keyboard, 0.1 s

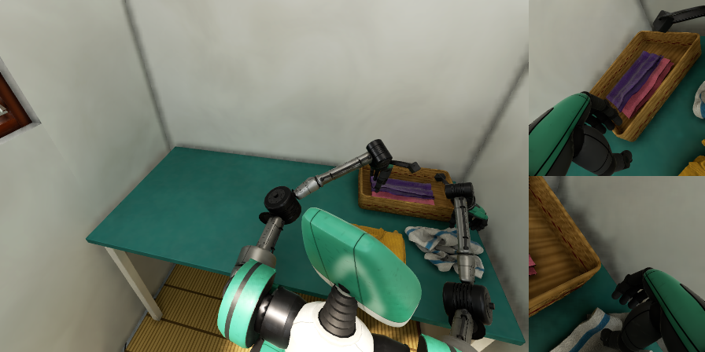R 696 779 657, 0 100 -1, 99 0 17, 46, tips 15 17 125, 21 77 125, 4 77 125, -13 77 122, -27 79 109. L 398 647 736, 0 100 0, -59 0 -81, 39, tips 15 -20 124, 21 -74 125, 4 -74 125, -12 -75 122, -28 -77 109. Base. Camera 1651, -2 62 78, 100 4 0

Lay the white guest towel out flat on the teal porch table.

R> f2 x1
